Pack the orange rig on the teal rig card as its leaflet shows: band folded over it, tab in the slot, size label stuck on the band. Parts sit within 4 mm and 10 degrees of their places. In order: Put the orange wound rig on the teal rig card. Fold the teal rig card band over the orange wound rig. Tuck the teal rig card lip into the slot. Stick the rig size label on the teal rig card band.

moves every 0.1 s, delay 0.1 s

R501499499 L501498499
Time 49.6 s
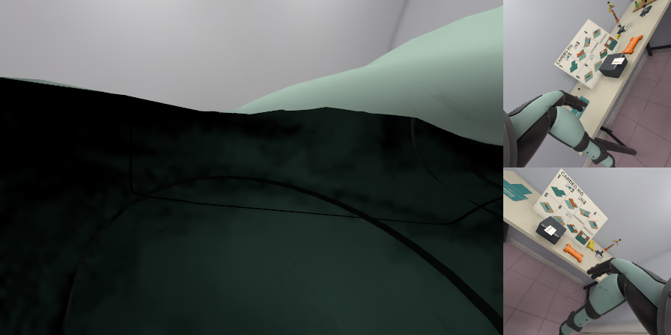C535 R503554278500600500510500599081t513490603i518589604m503590605e573498266 L394560284500600500490500400080t513510603i518411604m503411605e368552202 E506520

R501496498 L501496498
R501491497e500489493 L501490498e500490497
R501484497501500500500e499479489 L501484497501500500500e499480495
R501478497e499473488 L501478496e498473494
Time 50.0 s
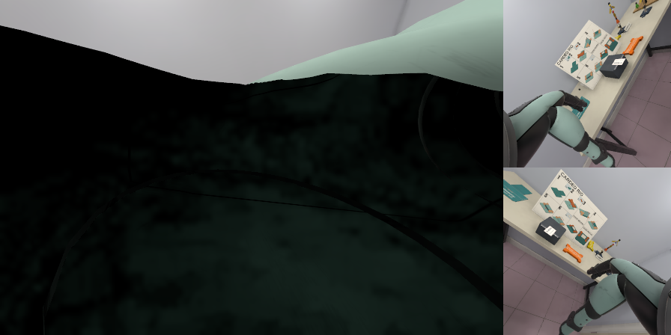C533 R503554280500600501510499599081t513490603i518589604m503590605e573498266 L394560287501600501490501400080t513510603i518411604m503411605e368553203 E506520

R501475496e500471487 L501474496e498470497
R501472498e501472486 L501471498e498469500
R501474500e501475489 L501474500e498473500
R501478501e500477491 L501478501e498476499
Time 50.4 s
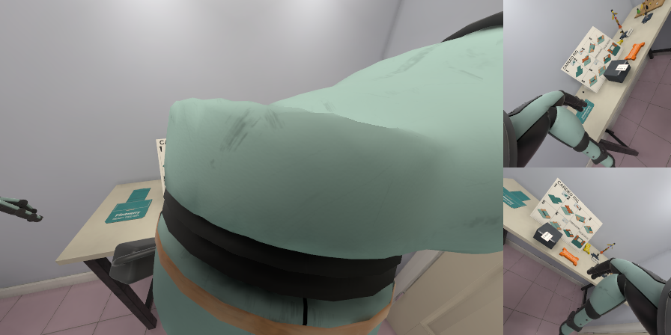C530 R503556286500600501510499599081t513490603i518589604m503590605e575497267 L395561293501600500490501401080t513510603i518411604m503411605e368551210 E506520

R501479500e499478492 L501479500e498477498
R501479499e500478493 L501479499e499477498
R501479499e499478493 L501478498e499476499
R501479499e499478493 L501478498e499477499
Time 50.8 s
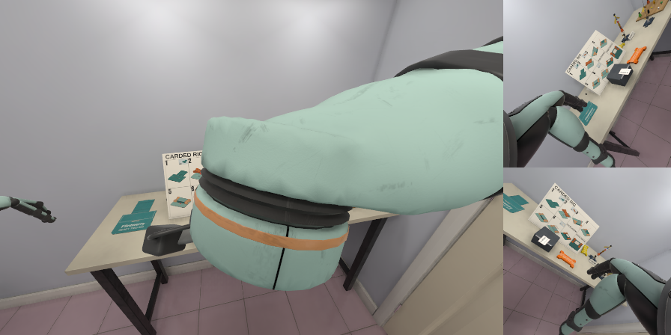C528 R504558293500600500510500599081t513490603i518589604m503590605e575498269 L396563299501600500490501401080t513510603i518411604m503411605e368552215 E506520

R501480499e499479494 L501479499e499478499
R502481500e499479494 L501480500e499478500
R501480500e499479494 L501480500e499478500
R501480499e499479494 L501479500e499479500
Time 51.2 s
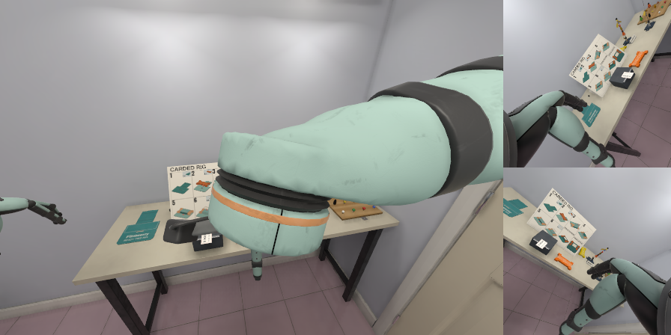C526 R505560298500600500510500599081t513490603i518589604m503590605e576499271 L396566305501600500490500401080t513510603i518411604m503411605e368552220 E506520

R501481499e499480495 L502480499e499479500
R501482500e499480496 L502482499e499480500
R501485500e498481497 L501485500e499482500
R502491500e498487499 L501490500e499489500
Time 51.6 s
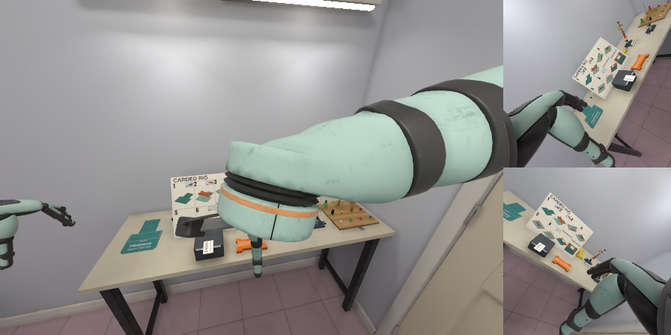C524 R505563303500600500510499599081t513490603i518589604m503590605e576500274 L397568310501600500490501401080t513510603i518411604m503411605e368553225 E506520

Re499495500 Le499497501
R501499499
L501498499500500500500
hold
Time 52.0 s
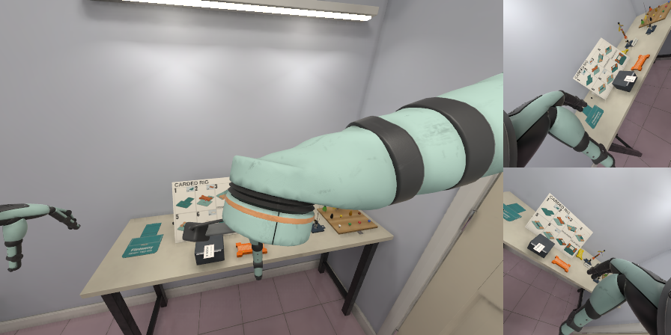C524 R505564304500600500510500599081t513490603i518589604m503590605e576501274 L397570311501600500490500401080t513510603i518411604m503411605e368554225 E506520

hold
R501498498499500501500
R498500497497501503500
R494505494494503507500e501505504 L501498499
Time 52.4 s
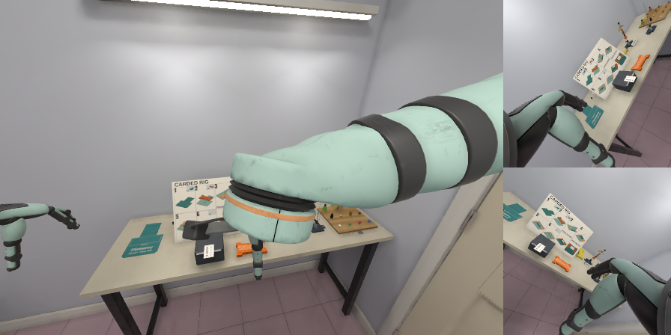C524 R505565304498600498511502599081t513490603i518589604m503590605e576502275 L397570311501600500490500401080t513510603i518411604m503411605e368554225 E506520

R488510491489505513500e503509507
R482511488483508520500e506515512
R476511484476512526500e509520516
R470507480470517531500e511527519
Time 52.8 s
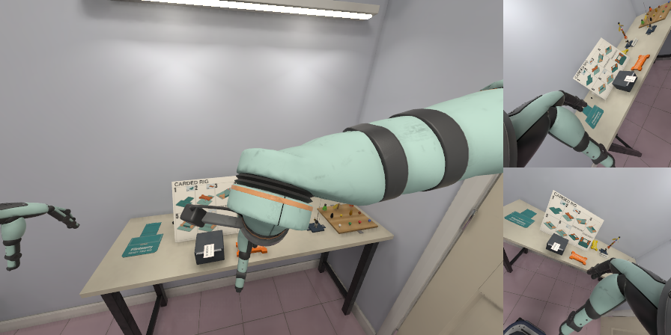C524 R496570298469592476519531593081t513490603i518589604m503590605e578507280 L397570311501600500490500401080t513510603i518411604m503411605e368554225 E506520

R465500480463523536500e513533520
R462489484455529539500e516539520
R464476493447534541500e518545519
R469465508439539542500e519550517
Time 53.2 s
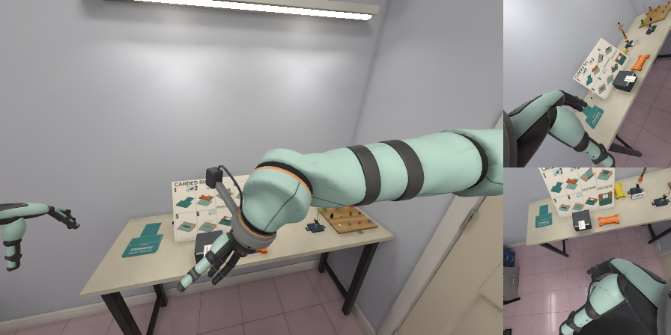C524 R477564291416534458514589543081t513490603i518589604m503590605e584523288 L397570311501600500490500401080t513510603i518411604m503411605e368554225 E506520

R480457529431543542500e522554513
R496457553423545541500e524560509
R516467574416545541500e523563504
R537487591412545542500
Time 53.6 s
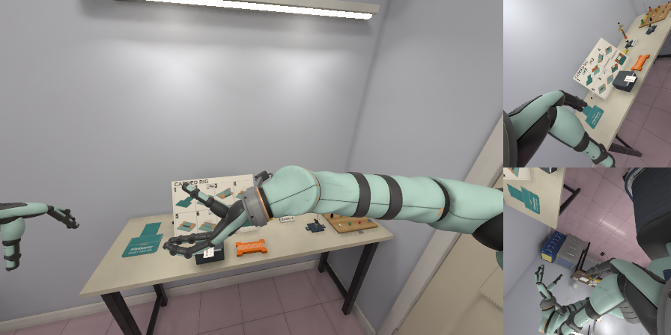C524 R474545315412465532453570446081t513490603i518589604m503590605e593546292 L397570311501600500490500401080t513510603i518411604m503411605e368554225 E506520

R557514599409544543500
R573544595410543545500
R583570582417543546500e517563482
R586585564429545541500e512557480
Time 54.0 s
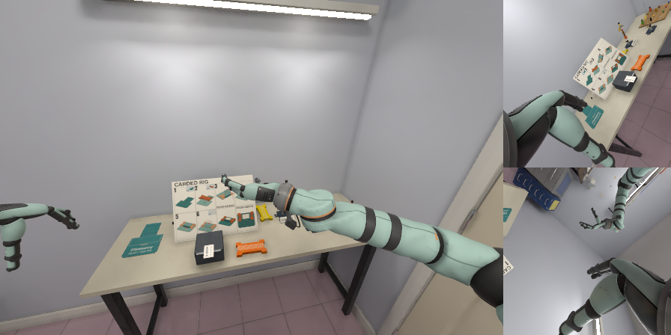C524 R504564358468523592414452482081t513490603i518589604m503590605e602572286 L397570310501600500490500401080t513510603i518411604m503411605e367555225 E506520

R585592544440545533500
R581596522447544527500
R575594503454542520500
R566586489461537514500e500535479
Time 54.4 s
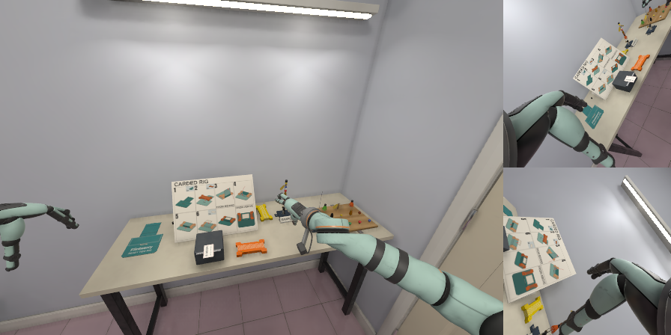C524 R544612368499586551466452580081t513490603i518589604m503590605e605591277 L397569310501600500490500401080t513510603i518411604m503411605e367555225 E506520

R556577479466533510500e498531481
R546566473470528507500e498525483
R537554471475523505500e498519485
R528540473480517503500e498514488
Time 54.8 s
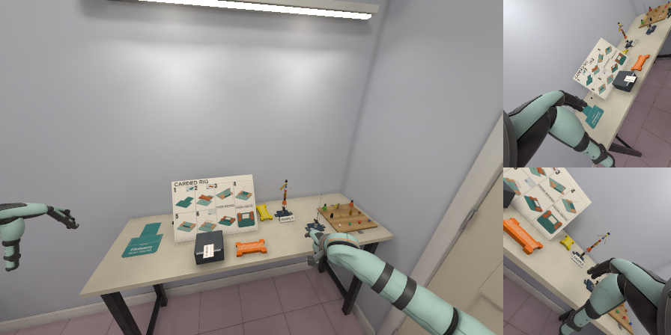C524 R560638357501599515501485599081t513490603i518589604m503590605e605602268 L397570311501600500490500401080t513510603i518411604m503411605e367555225 E506520

R520528478485512501500e499510492
R512516486491508500500
R505506494496504500500
hold
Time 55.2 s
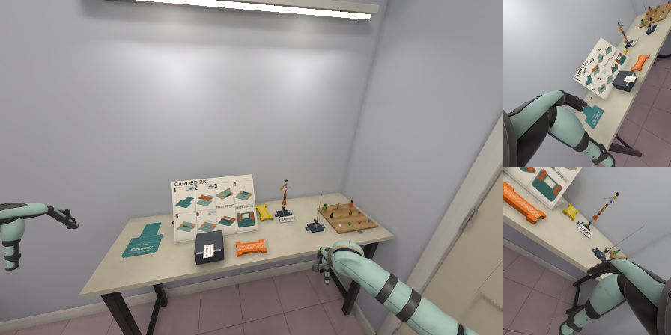C524 R566646351500600500514500599081t513490603i518589604m503590605e605605266 L397569311501600500490500401080t513510603i518411604m503411605e367554225 E506520

hold
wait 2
R501498498
hold
R501498498
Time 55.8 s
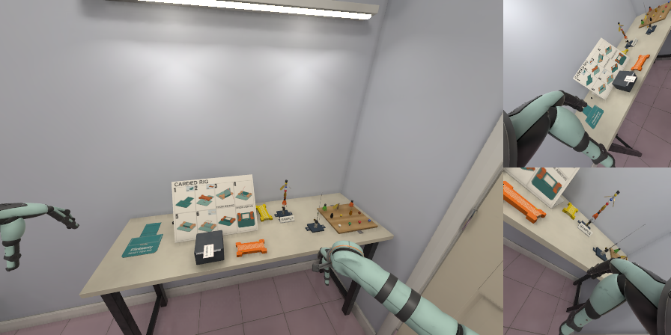C524 R566646351500600500514500599081t513490603i518589604m503590605e605605266 L397569311501600500490500401080t513510603i518411604m503411605e367554225 E506520

R501498499
R501498499
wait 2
L498503498499499501500
L493512496498496501500e500509500
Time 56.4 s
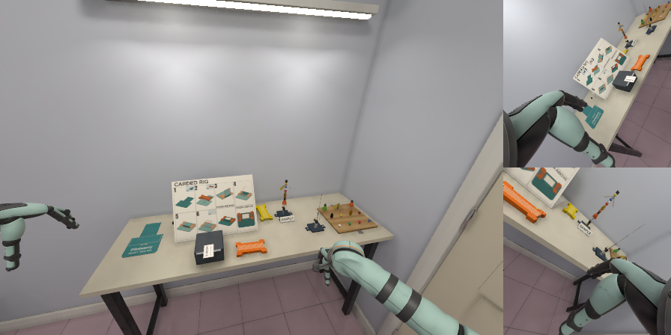C524 R566646350500600500514500599081t513490603i518589604m503590605e605605266 L396570311501600500490500401080t513510603i518411604m503411605e367555225 E506520

L489524494496493501500e499519498
L487537492495491501500e499529496
L489548491494491501500e502537497
L496558492492491501500e504546502
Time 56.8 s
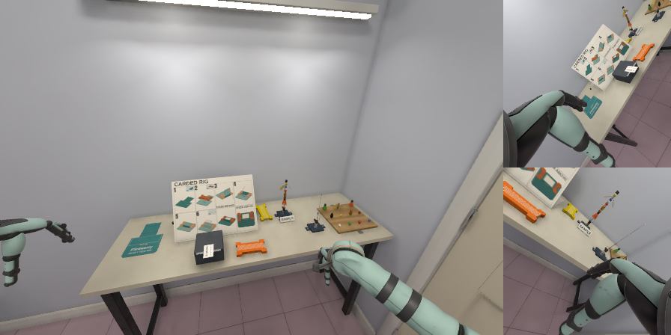C524 R566646351500600500514500599081t513490603i518589604m503590605e605605266 L391584308499600493501493400080t513510603i518411604m503411605e367567223 E506520

L508563495492492500500e508552508
L523564498493494500500e513556512
L539561502495497501500e519558519
L556553506498501500500e525558526
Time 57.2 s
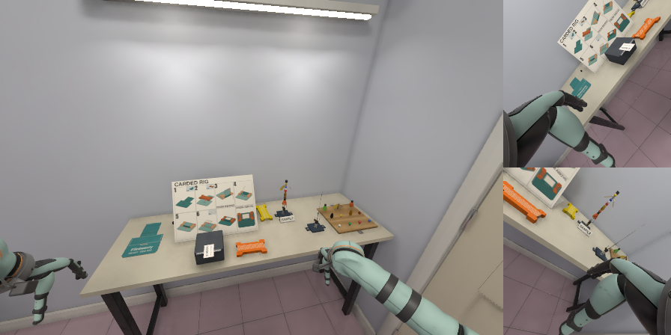C524 R566646351500600500514500599081t513490603i518589604m503590605e606605266 L397612306501598482512482402080t513510603i518411604m503411605e373592229 E506520

L569542509501505500500e531555532
L577528510504507500500e535549536
L580514508506508499500e538540537
L577504505508509498500e538532535
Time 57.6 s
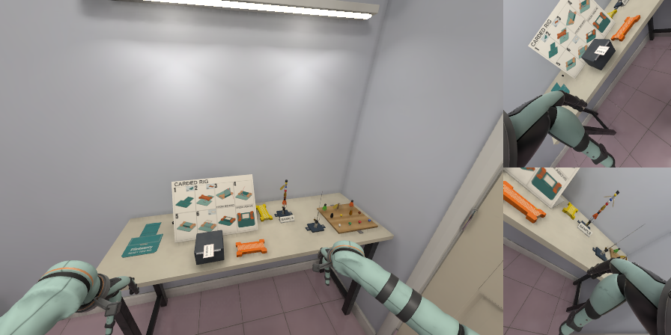C524 R566646350500600500514500599081t513490603i518589604m503590605e605605266 L432629311498599485503485401080t513510603i518411604m503411605e388613244 E506520

L568496502509509498500e536524531
L556491500509508498500
L542490498507506498500
L526492497505504498500
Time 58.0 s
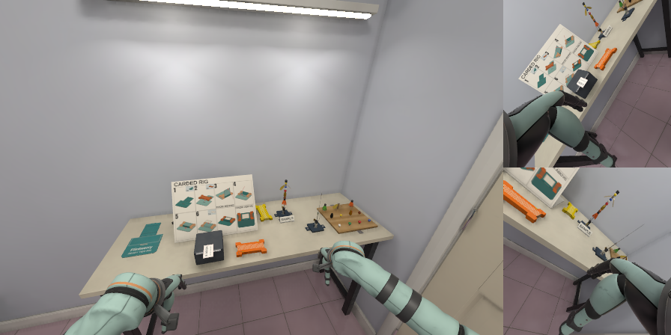C524 R566646350500600500514500599081t513490603i518589604m503590605e605605265 L455628313499600497493497400080t513510603i518411604m503411605e401621256 E506520

L512496498
hold
hold
hold
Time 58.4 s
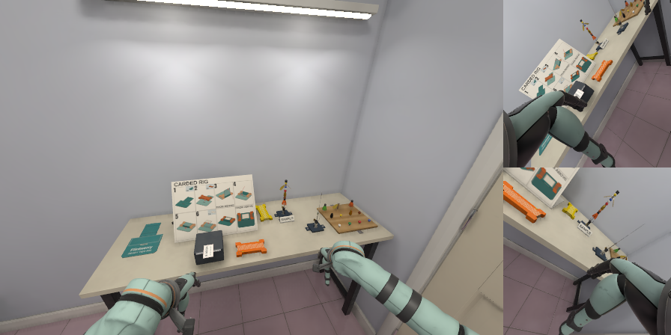C524 R566646350500600500514500599081t513490603i518589604m503590605e605605266 L460626313500600500490500400080t513510603i518411604m503411605e403621257 E506520

hold
L500498498
L500497498
hold
